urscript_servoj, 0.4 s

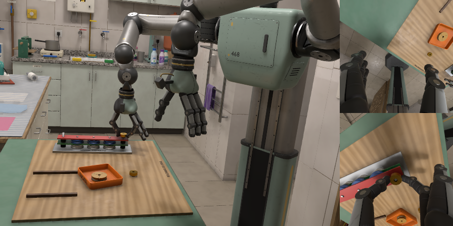R joints 92 75 -118 122 -67 -13 9, 372 -373 81, 1 0 -100, -59 81 -1, 21, tips 0 -22 145, 23 88 141, 0 17 146, -23 87 141. L joints 117 14 -119 95 -67 24 -101, 542 63 262, 0 0 -100, 0 -100 0, 126, tips 0 76 145, 23 -74 147, 0 -74 147, -23 -74 147. Torso joints 877. Base. Camera 1247 708 527, -70 -67 -24, -71 70 9
servoj([1.6108, 1.3020, -2.0538, 2.1361, -1.1765, -0.2328, 0.1550]) # right
rq_move(212) # right
set_thumb([0.000, -0.022, 0.145]) # right
set_index([0.023, 0.088, 0.141]) # right
set_middle([0.000, 0.017, 0.146]) # right
set_ring([-0.023, 0.087, 0.141]) # right
servoj([2.0477, 0.2524, -2.0684, 1.6554, -1.1649, 0.4264, -1.7671]) # left
rq_move(0) # left
set_thumb([0.000, 0.076, 0.145]) # left
set_index([0.023, -0.074, 0.147]) # left
set_middle([0.000, -0.074, 0.147]) # left
set_ring([-0.023, -0.074, 0.147]) # left
set_torso([0.877])
set_base([0.000, 0.000, 0.0000])

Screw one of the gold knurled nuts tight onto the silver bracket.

servoj([1.5527, 1.3077, -1.9831, 2.1304, -1.2010, -0.2327, 1.1218]) # right
rq_move(242) # right
set_thumb([0.000, -0.011, 0.141]) # right
set_index([0.023, 0.083, 0.143]) # right
set_middle([0.000, 0.003, 0.140]) # right
set_ring([-0.023, 0.089, 0.140]) # right
servoj([2.0478, 0.2536, -2.0679, 1.6583, -1.1647, 0.4249, -1.7654]) # left
set_base([0.000, 0.000, -0.0004])
